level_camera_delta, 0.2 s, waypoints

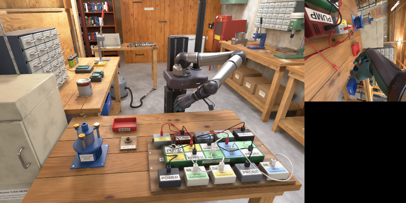R 149 545 952, -33 80 50, -89 -8 -46, 11, tips 15 28 124, 15 66 125, 6 44 74, -10 41 66, -22 39 59. Base. Camera 670, -1 45 89, 100 1 0

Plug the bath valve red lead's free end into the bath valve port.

R482544516518492501501t500500500i500500500m500500500r500500500l500500500 B500500500
